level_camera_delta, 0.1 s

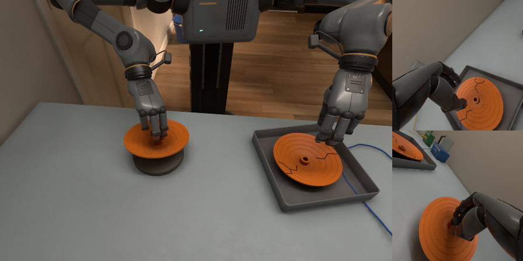R -100 439 410, 0 98 -20, 39 -18 -90, 21, tips 17 28 123, 25 65 125, 6 66 125, -13 42 57. L 291 379 362, 0 100 -1, 29 1 96, 40, tips 17 -18 124, 26 -75 124, 6 -75 124, -13 -41 67. Base. Camera 517, 0 73 69, 100 0 0

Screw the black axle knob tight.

R498502499499553489485t502517495i499490497m500491497r500499500 L499500500500500500501t500500500i500500500m500500500r500500499 B500500500
